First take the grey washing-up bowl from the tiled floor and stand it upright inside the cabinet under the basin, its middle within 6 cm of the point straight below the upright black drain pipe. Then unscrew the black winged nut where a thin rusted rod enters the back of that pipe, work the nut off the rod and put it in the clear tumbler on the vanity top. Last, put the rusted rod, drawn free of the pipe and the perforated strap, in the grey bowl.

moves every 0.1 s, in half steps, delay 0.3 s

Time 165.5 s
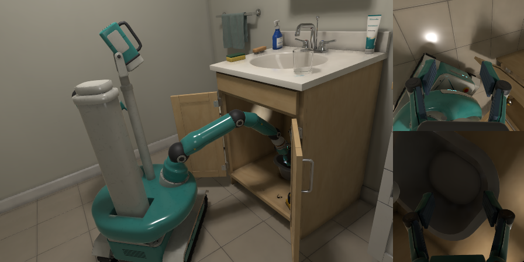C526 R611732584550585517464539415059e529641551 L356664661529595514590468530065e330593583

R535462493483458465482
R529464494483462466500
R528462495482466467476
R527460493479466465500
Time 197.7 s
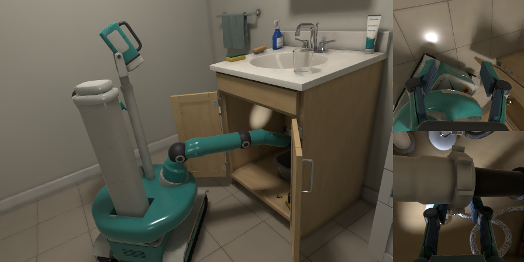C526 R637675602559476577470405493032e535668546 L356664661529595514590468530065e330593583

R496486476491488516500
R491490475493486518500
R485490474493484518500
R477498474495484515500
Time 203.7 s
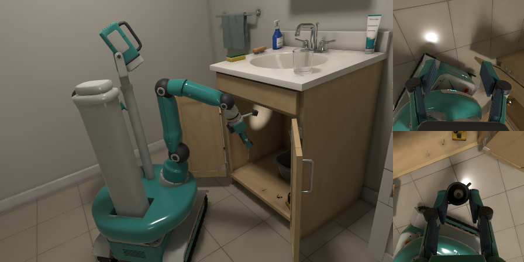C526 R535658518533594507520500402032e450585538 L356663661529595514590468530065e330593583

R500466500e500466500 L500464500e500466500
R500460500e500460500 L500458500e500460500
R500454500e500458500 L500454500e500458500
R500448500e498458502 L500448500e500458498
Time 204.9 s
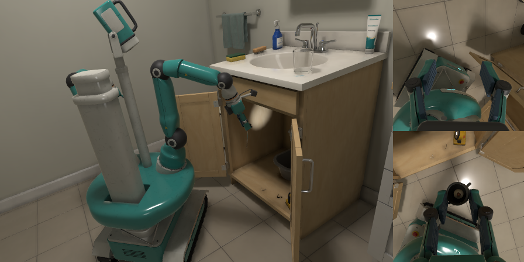C526 R535633518533594507520500402032e450562538 L356639661529595514590468530065e330569583

R500456500e500458500 L500456500e500458500
R500456500e500458500 L500454500e500458500
R500458500e500458500 L500456500e500458500
R500458500e500458500 L500458500e500458500
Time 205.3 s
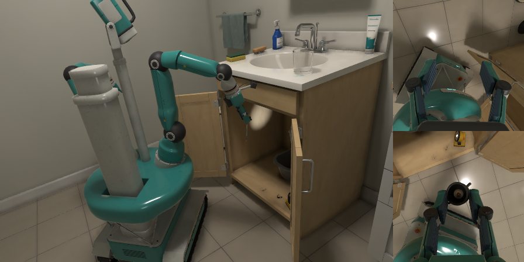C526 R535623518533594507520500402032e450553538 L356629661529595514590468530065e330560583

R500454500e500458500 L500456500e500458500
R500454500e500458500 L500456500e500458500
R500456500e500458500 L500456500e500458500
R500460500e500458500 L500458500e500458500
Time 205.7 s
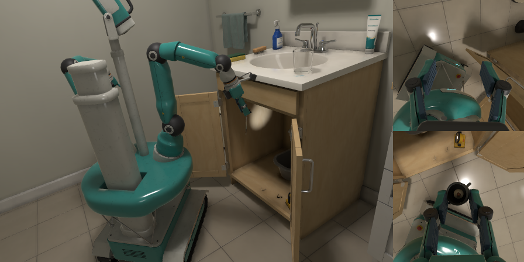C526 R535614518533594507520500402032e450544538 L356620661529595514590468530065e330551583

R500460500e500458500 L500458500e500458500
R500454498e500458502 L500454500e500458500
R500454500e500458502 L500456500e500458500
R500456500e500458500 L500458500e500458500
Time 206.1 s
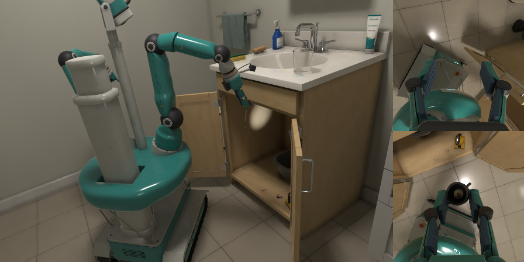C526 R535606518533594507520500402032e450535538 L356612661529595514590468530065e330542583

R500456500e500458500 L500456498e500458500
R500456500e500458500 L500456500e500458500
R500456498e500458500 L500454500e500458500
R500458500e500458500 L500456500e500458500
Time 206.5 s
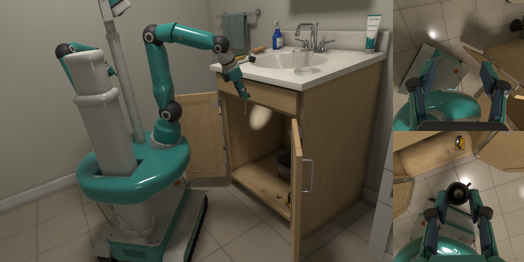C526 R535596518533594507520500402032e450526538 L356602661529595514590468530065e330533583

R500456500e500458500 L500456500e500458500
R500456500e500458500 L500456500e500458500
R500456500e500458500 L500456500e500458500
R500456500e500458500 L500456498e500458500
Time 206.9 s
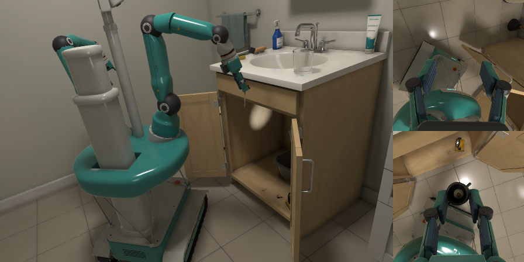C526 R535588518533594507520500402032e450516538 L356594661529595514590468530065e330524583

R500456498e500458502 L500456498e500458500
R500458498e500458502 L500458500e500458500
R500456500e500458500 L500456500e500458500
R500456500e500458500 L500456500e500458500
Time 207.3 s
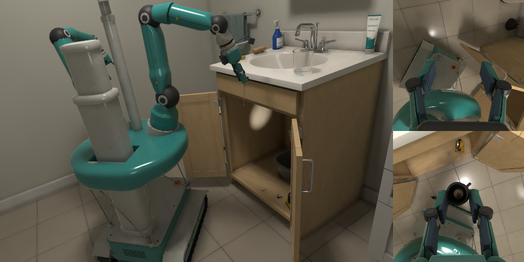C526 R535578518533594507520500402032e450507538 L356584661529595514590468530065e330515583

R500456500e500458500 L500456500e500458500
R500456500e500458500 L500456500e500458500
R500456500e500458500 L500456500e500458500
R500460500e500458500 L500460500e500458500
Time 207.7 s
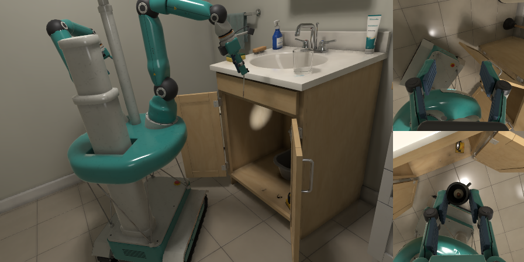C526 R535570518533594507520500402032e450498538 L356576661529595514590468530065e330506583

R500466500e502458500 L500466500e500458502
R500472500e502464500 L500474500e500466502
R500480500e502476500 L500480498e500478500
R500486500e500488500 L500486498e500488500
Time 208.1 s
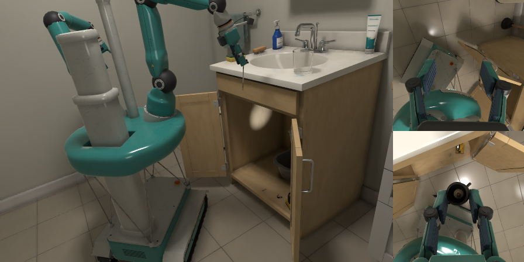C526 R535562518533594507520500402032e450489538 L356567661529595514590468530065e330497583

hold
hold
hold
R511492496500502500500
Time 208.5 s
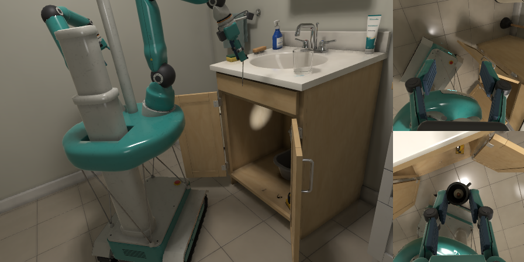C526 R535558518533594507520500402032e450486538 L356564661529595514590468530065e330493583

R527486493498506498500
R548474493495512495500 L500496500
R560464493494516491500
R566450496493520483500
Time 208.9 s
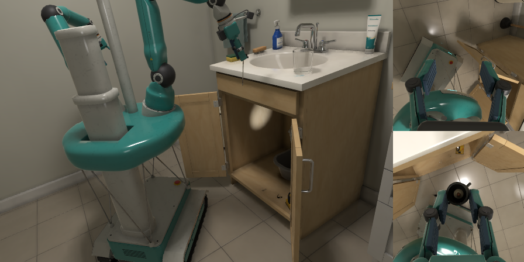C526 R538557518534594506518499402032e452486537 L356564661529595514590468530065e330493583

R569442499490522478500
R568438503489522474500
R566440506491522471500
R567442508494522467500
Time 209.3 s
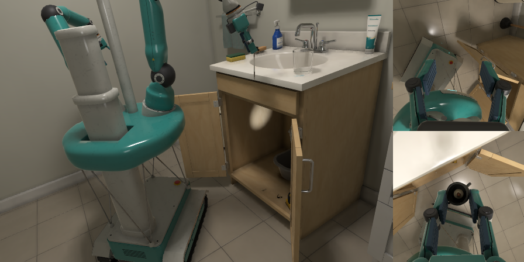C526 R552548517544590495504492400032e456486531 L356564661529595514590468530065e330493583

R567444508496520466500
R565446508496518466500
R567448510498518466500
R569452509500518465500
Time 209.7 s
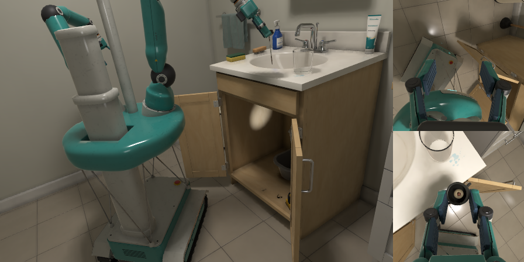C526 R566536518561578482486488402032e459487526 L356564661529595514590468530065e330493583

R571460509500516465500
R571476511500512469500
R570490513501510473500
R559504509502508479500
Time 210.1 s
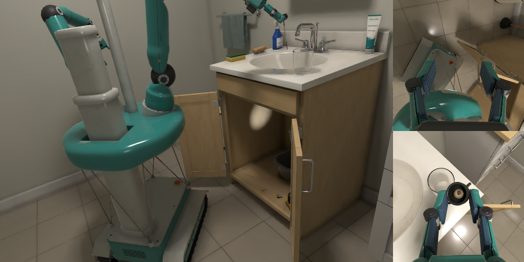C526 R581526521575561473471493405032e467488525 L356564661529595514590468530065e330493583

R544512506501506486500
R527512503502502491500
R514506501
R506500499
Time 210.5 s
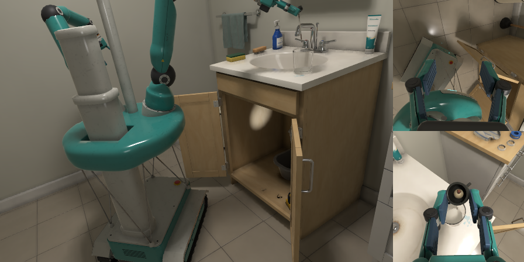C526 R592526523581550469465498406032e476490527 L356564661529595514590468530065e330493583

hold
hold
R502504498
R502512498
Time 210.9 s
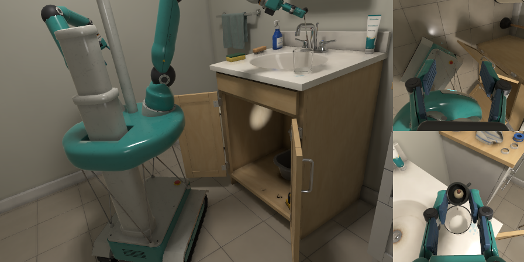C526 R595528524582548469465500406032e478491527 L356564661529595514590468530065e330493583

R506524497500502502500
R507534497
R509546496501500504500
R511552496503500504500
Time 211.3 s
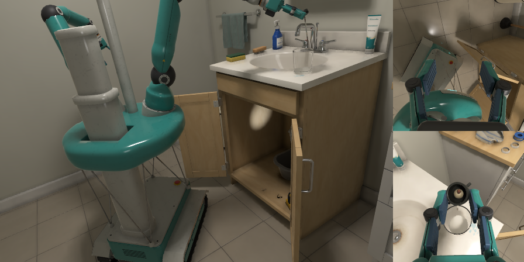C526 R596531523582549469465500407032e479491527 L356564661529595514590468530065e330493583

R511554494503500506500
R509552496
R507546497501500504500
R507542497501500506500
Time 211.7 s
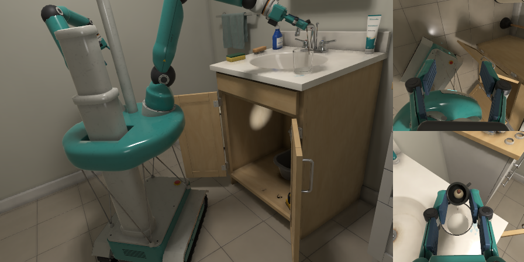C526 R598542522580552470464500407032e484493528 L356564661529595514590468530065e330493583

R506536497503500507500
R504534497503500507500
R502528498504500509500
R498524500505500513500
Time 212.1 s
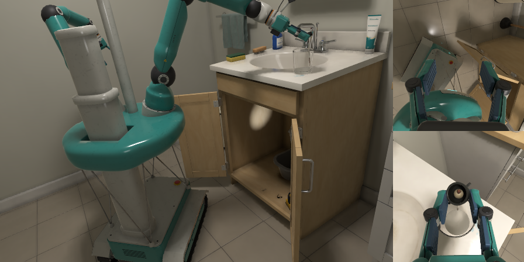C526 R600552522578555470464500407032e488495529 L356564661529595514590468530065e330493583

R496518501505500515500
R494516501507500515500
R494514503507500513500
R494512503504500511500
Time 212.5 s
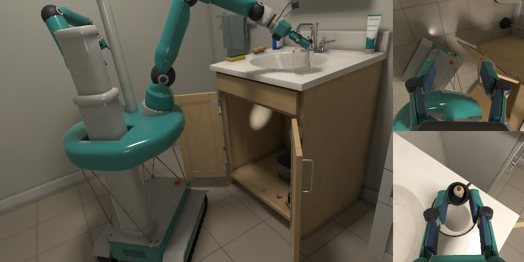C526 R600558522572564472464500407032e491496529 L356564661529595514590468530065e330493583

R496508501504500509500
R498504500
R500500500500500502500
hold
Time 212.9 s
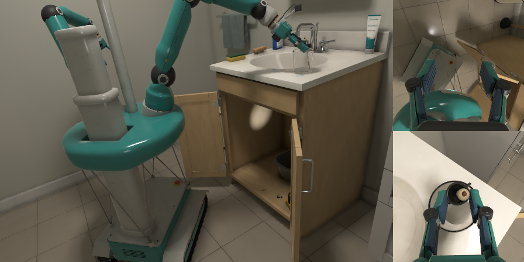C526 R599560522567570475464500407032e492497529 L356564661529595514590468530065e330493583

hold
hold
R501496504
R503496507500498500510
R503496506500498500508
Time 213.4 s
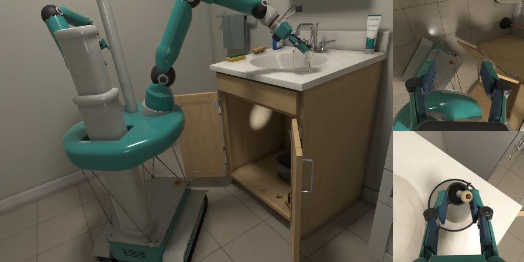C526 R599561522566570475464500407032e493497529 L356564661529595514590468530065e330493583

hold
hold
R498496500
R498492498499500496500
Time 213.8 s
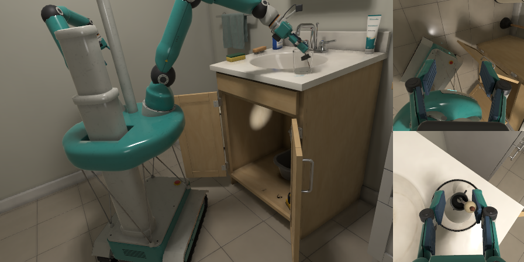C526 R599560523567570475465500406040e493497529 L356564661529595514590468530065e330493583

R498486498496500491500
R495480497493502483500
R491480496491502475506
R489486496489500472500
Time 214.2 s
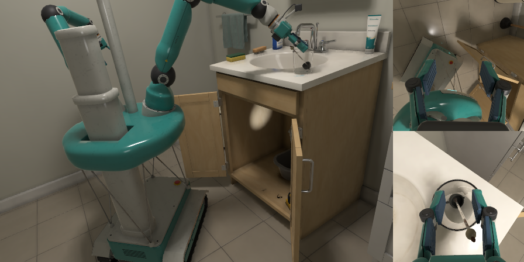C526 R599558523570567474465500406040e492496529 L356564661529595514590468530065e330493583

R489492498489500472508
R494494499491500475500
R496494501494498481500
hold
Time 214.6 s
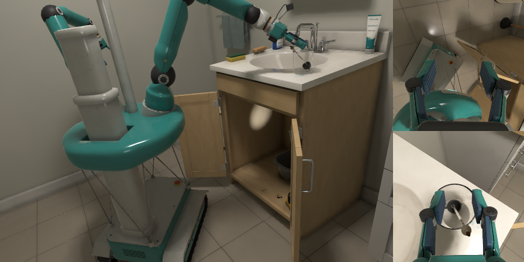C526 R597557523581550469465499407048e487494529 L356564661529595514590468530065e330493583

R498496500499500496500
R500498500
hold
hold
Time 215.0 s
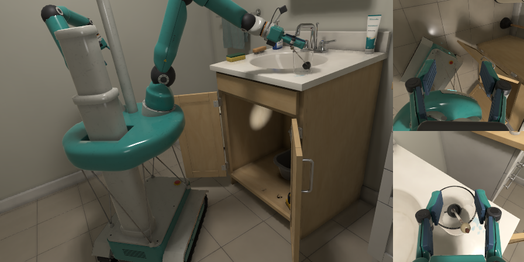C526 R596556523584544469465500406048e487494529 L356564661529595514590468530065e330493583

R497498496
R493496493
R484496493
R477498494
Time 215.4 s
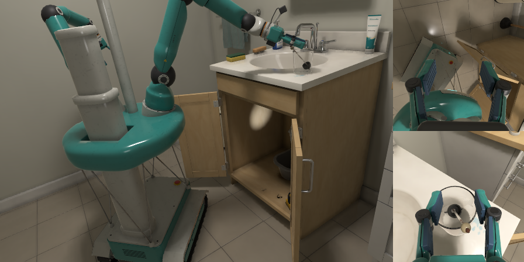C526 R596556523584544469465500406048e487494529 L356564661529595514590468530065e330493583

R471500497500500498500
R470504504
R475506509500500498500
R483502507
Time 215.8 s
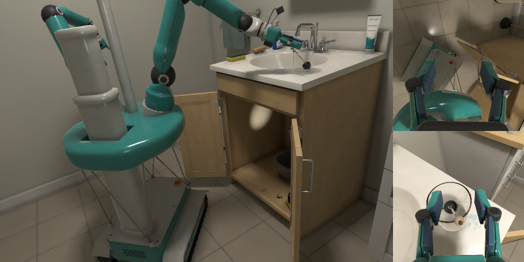C526 R591557522585543469465500406048e483492528 L356564661529595514590468530065e330493583

R491502504
hold
hold
R500498498500500500460
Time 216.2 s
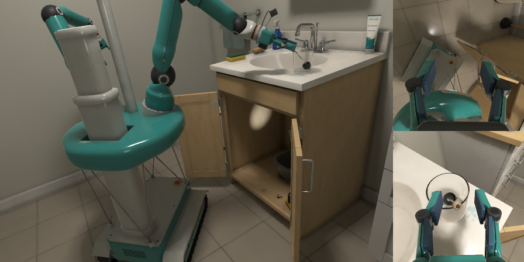C526 R587557523585542468465500406048e481491528 L356564661529595514590468530065e330493583

R500498498500500500460
R500498500500500500460
R500498500500500500460
R500498500500500500467
hold
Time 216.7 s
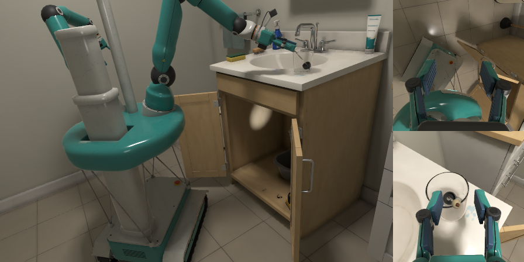C526 R587558523585542468465500406039e481491528 L356564661529595514590468530065e330493583

hold
hold
hold
hold
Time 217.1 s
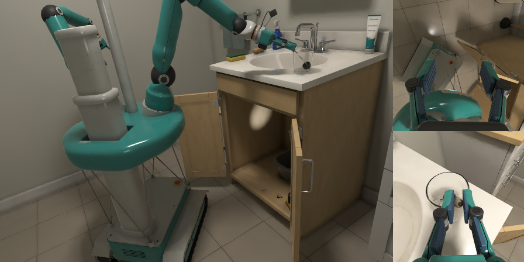C526 R587558523585542468465500406012e481491528 L356564661529595514590468530065e330493583

R498494498
R494490499
R488484500
R484478499
R477468498
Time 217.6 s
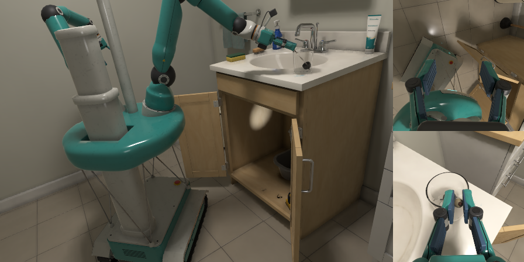C526 R586557523585542468465500406012e480491527 L356564661529595514590468530065e330493583

R469456498
R461444499
R455434498
R455430498
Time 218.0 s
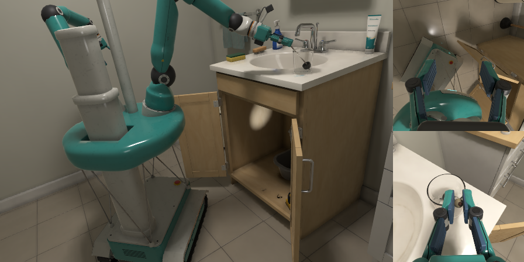C526 R582551523585542468465500406012e473489526 L356564661529595514590468530065e330493583

R457430496498502500500
R468438492493504505500
R479452488487504515500
R484480489484500523500
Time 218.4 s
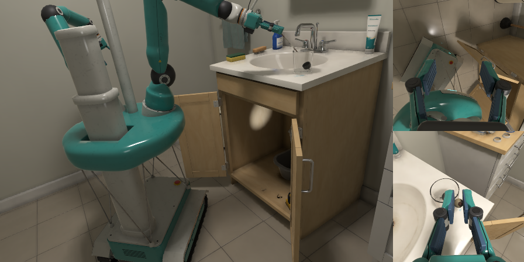C526 R572536523585542468465500406012e458487522 L356564661529595514590468530065e330493583

R482506491486496531500
R477522494488492535500
R473528495489488537500
R471532497491486538500
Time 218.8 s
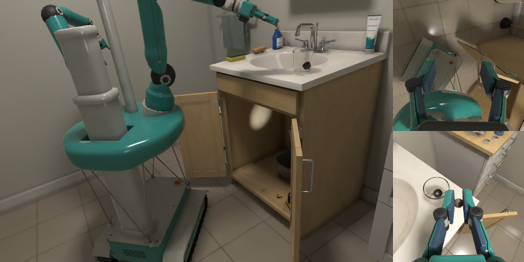C526 R567532520576553463467483407012e456487520 L356564661529595514590468530065e330493583

R467532500493484540500
R464534503495482540500
R460536505497478539500
R459538512501474538500
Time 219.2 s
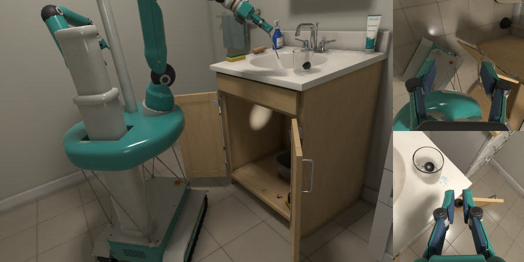C526 R561540520563571467484470406012e456487521 L356564661529595514590468530065e330493583

R459542520505472538500
R461546532513468534500
R461550540516466532500
R459542542519468523500
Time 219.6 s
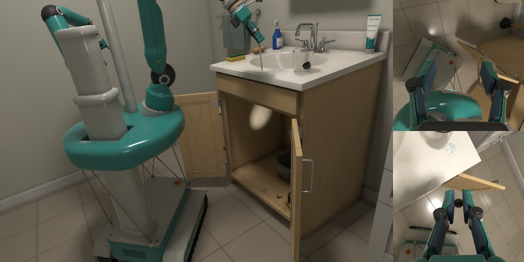C526 R553547522548584477507469405012e455487523 L356564661529595514590468530065e330493583

R458532538517472515500
R464516525514480508500
R474506515509488504500
hold
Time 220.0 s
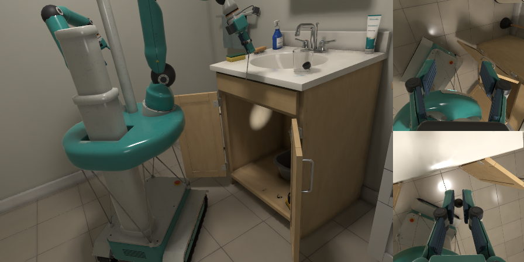C526 R543557532535594499535485407012e454487524 L356564661529595514590468530065e330493583

hold
R500498500500500500500
hold
hold
